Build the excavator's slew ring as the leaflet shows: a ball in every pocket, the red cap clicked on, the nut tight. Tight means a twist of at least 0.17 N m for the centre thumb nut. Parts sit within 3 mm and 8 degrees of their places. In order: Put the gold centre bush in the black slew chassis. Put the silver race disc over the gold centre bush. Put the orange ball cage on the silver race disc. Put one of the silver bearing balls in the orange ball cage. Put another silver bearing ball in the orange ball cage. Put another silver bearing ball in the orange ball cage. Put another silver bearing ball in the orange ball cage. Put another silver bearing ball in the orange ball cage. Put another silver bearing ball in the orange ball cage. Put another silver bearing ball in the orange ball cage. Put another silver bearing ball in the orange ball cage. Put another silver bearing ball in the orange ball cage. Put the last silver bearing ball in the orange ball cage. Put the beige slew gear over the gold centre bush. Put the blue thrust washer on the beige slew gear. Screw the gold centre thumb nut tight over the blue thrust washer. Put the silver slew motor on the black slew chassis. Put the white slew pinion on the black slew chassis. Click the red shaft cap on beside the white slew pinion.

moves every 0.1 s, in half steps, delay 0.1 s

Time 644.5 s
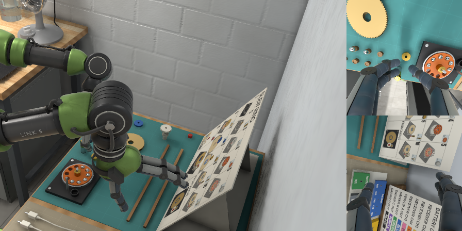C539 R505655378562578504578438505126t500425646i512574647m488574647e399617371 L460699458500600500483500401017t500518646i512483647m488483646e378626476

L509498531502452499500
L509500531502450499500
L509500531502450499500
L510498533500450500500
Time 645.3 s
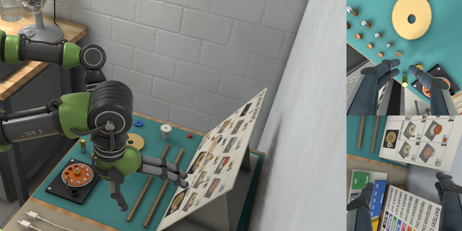C539 R505655378562578504578438505126t500425646i512574647m488574647e399617371 L463699469500600499538499408017t500518646i512483647m488483646e373625475

L509498531502450499500
L510498533500450500500
L510500533500452500500
L509504534500454500500
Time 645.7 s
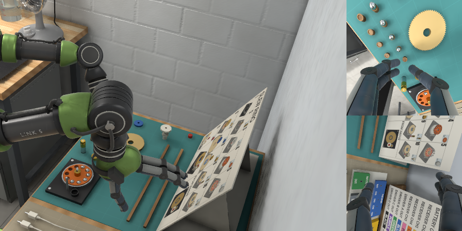C539 R505655378562578504578438505126t500425646i512574647m488574647e399617371 L465699474500600500562500422017t500518646i512483647m488483646e371625474

L507508532502458499500
L505518526502470499500
L505524519
L503520513
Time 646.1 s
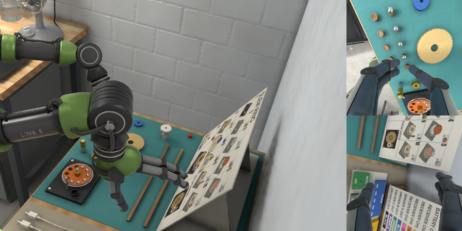C539 R505655378562578504578438505126t500425646i512574647m488574647e399617371 L467701479500600500578500437017t500518646i512483647m488483646e370625473

hold
hold
L499500498
hold
hold
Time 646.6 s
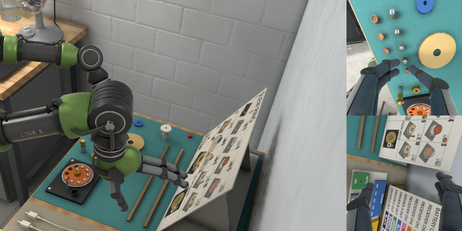C539 R505655378562578504578438505126t500425646i512574647m488574647e399617371 L467703480500600500578500438017t500518646i512483647m488483646e371625473

hold
L497512500
L497524500
L497532500
